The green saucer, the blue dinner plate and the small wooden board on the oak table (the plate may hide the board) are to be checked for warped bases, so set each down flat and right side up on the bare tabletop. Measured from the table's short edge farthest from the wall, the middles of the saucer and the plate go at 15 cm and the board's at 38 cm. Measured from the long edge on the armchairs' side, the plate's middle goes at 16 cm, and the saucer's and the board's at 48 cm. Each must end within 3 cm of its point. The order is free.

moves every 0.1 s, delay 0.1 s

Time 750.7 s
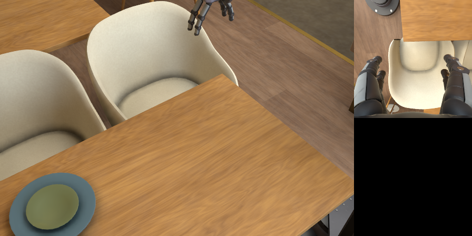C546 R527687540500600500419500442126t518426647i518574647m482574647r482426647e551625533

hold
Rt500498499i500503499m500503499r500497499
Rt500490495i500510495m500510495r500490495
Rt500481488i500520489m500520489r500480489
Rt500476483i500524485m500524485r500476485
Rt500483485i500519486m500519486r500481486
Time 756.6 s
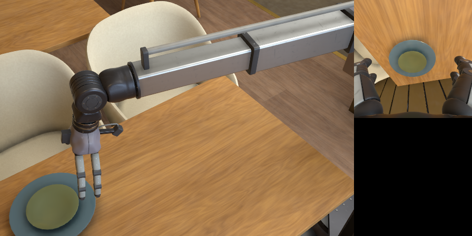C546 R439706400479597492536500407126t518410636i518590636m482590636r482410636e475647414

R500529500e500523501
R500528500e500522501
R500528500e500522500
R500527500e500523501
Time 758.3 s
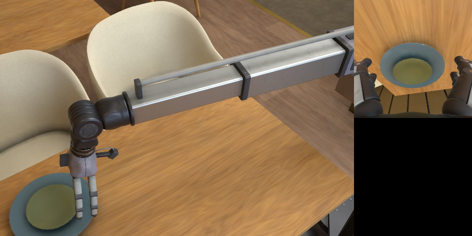C546 R432724398479597492536500407126t518410636i518590636m482590636r482410636e468664412

R467501489501500497500
R472501491501500498500
R481501494501500499500
R488500496
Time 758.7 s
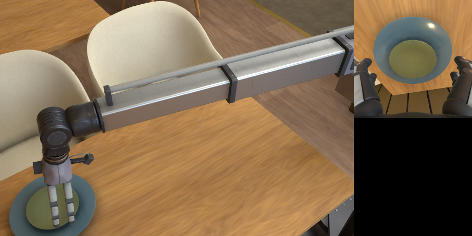C546 R418725393484598493536500407126t518410636i518590636m482590636r482410636e450664406

R494500498500500499500
hold
hold
hold
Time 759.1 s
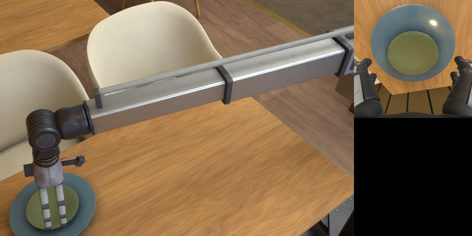C546 R416725393485599494536500407126t518410636i518590636m482590636r482410636e448664406

hold
R500505500e501505500
R500513500e501513500
R500521500e501520500
R500525500e500523500
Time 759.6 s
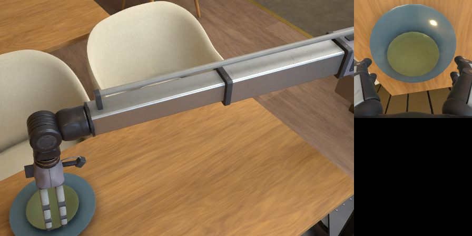C546 R416727393485599494536500407126t518410636i518590636m482590636r482410636e448666406

R500523500e501523500
R500516500e501516500
hold
hold
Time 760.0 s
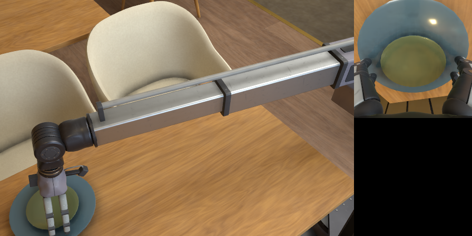C546 R416736393485599494536500407126t518410636i518590636m482590636r482410636e448676406

hold
hold
Rt500502501i500498501m500498501r500502501
Rt500506504i500494504m500494504r500506504
Rt500505504
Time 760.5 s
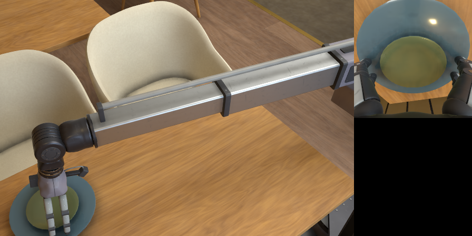C546 R416736393485599494536500407126t518410636i518590636m482590636r482410636e448675406

Rt500504503i500495503m500495503r500505503
Rt500504503i500496503m500496503r500504503
Rt500504503i500496503m500496503r500504503
Rt500504503i500496503m500496503r500504503
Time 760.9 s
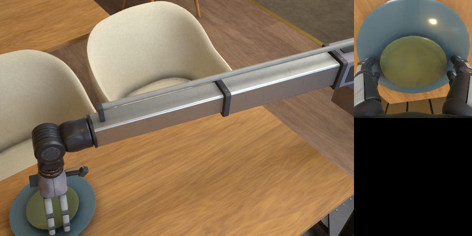C546 R416736393485599494536500407126t518416641i518583641m482583641r482417641e448675406

Rt500505503i500495503m500495503r500505503
Rt500506503i500494503m500494503r500506503
Rt500507503i500493504m500494503r500506503
Rm500495502r500505502
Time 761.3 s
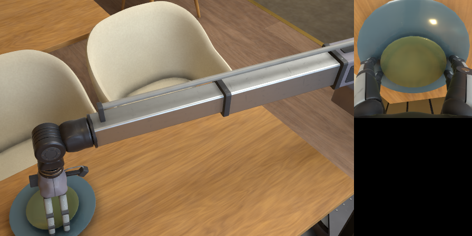C546 R416736393485599494536500407126t518418643i518581643m482577645r482423645e448675405

Rt500506503i500492504m500496502r500504502
Ri500490504m500501500r500504501
Rt500506503i500490503r500506500
Rt500508503r500501500
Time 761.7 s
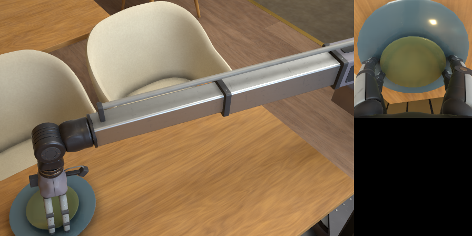C546 R416736393485599494536500407126t518419644i518580644m482575646r482428647e448675405

Rt500509503i500493503r500499500
Ri500497502
Rt501508503
Ri500495503
Rt501508502i500494503
Ri500492502
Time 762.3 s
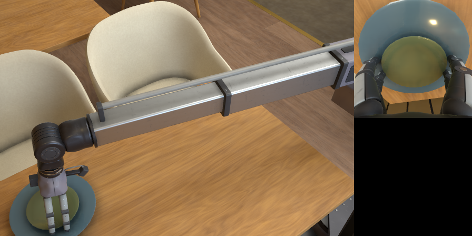C546 R416736393485599494537500407126t518423644i518579644m482577645r482428646e448675405

Ri500491502
Rt500502502i500493502
Ri500497502
Ri500499502
Ri500498502
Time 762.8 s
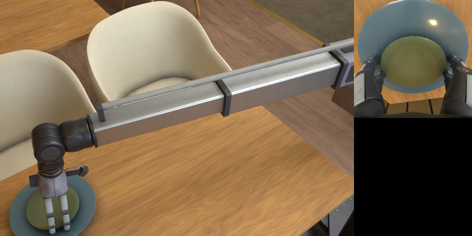C546 R416735393485599494536500407126t518423645i518578644m482577645r482428646e448675405

Ri500495502
Ri500493502
hold
Ri500496502
Ri500497502
hold
Ri500495502
Ri500494502
hold
Ri500496502
hold
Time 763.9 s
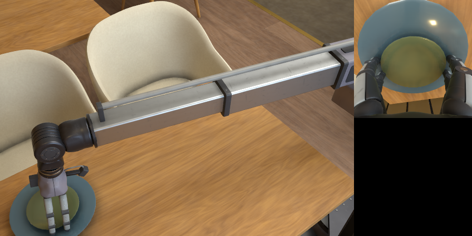C546 R416735393485599494536500407126t518423645i518578645m482577645r482428646e448675405

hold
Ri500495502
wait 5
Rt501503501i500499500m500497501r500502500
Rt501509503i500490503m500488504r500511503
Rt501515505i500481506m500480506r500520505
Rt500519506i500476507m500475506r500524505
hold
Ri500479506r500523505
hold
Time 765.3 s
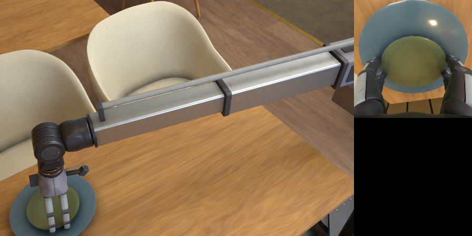C546 R416735393486599495536500407126t518427647i518573646m482573647r482431647e448675405

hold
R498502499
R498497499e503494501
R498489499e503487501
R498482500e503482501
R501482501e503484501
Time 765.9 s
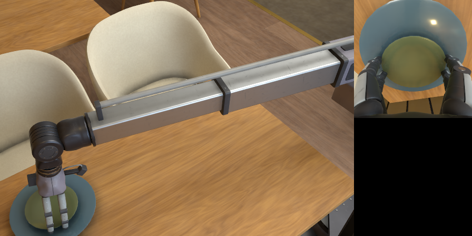C546 R415733393485599494536500407126t518428647i518572647m482573647r482431647e448673405

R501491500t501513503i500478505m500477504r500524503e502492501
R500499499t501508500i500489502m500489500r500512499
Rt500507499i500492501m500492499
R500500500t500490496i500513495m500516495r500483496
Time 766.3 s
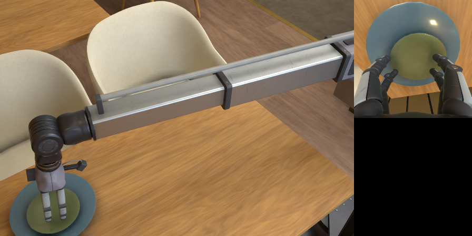C546 R416729393485599494536500407086t519447650i518549652m482545651r482458651e449669406

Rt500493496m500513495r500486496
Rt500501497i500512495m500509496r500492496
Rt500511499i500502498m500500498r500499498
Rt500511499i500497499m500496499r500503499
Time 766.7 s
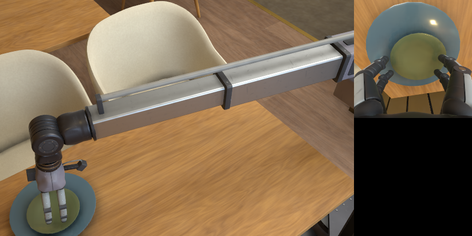C546 R416729393485599494536500407102t518443647i518562647m482557647r482446647e449669406

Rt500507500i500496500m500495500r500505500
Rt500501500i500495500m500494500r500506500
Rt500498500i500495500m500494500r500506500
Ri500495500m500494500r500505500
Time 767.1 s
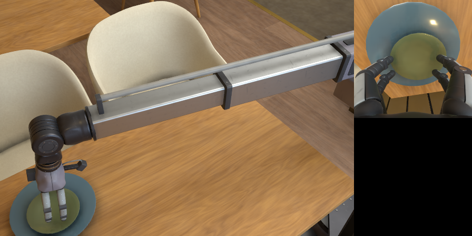C546 R416729393485599494536500407089t518450647i518556647m482550646r482452646e449669406

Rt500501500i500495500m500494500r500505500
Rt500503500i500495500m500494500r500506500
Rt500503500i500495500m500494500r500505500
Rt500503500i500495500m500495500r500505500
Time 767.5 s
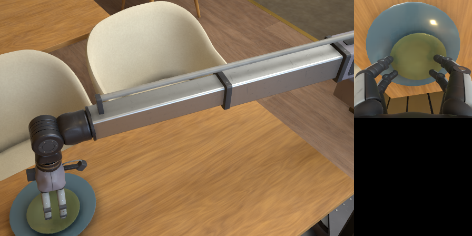C546 R416729393485599494536500407082t518452646i518550647m482543646r482458646e449669406

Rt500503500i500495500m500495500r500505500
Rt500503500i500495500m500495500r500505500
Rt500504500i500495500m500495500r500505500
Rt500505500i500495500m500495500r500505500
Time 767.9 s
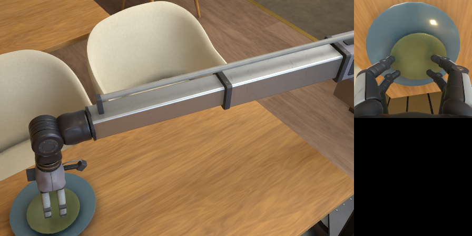C546 R416729393485599494536500407072t518456646i518544647m482537646r482464646e449669406

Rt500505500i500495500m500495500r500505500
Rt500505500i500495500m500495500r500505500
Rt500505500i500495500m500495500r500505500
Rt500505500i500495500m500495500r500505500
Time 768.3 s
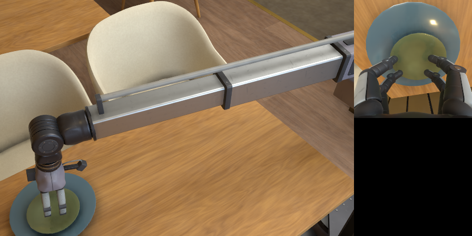C546 R416729393485599494536500407060t518462646i518538647m482532646r482469646e449669406

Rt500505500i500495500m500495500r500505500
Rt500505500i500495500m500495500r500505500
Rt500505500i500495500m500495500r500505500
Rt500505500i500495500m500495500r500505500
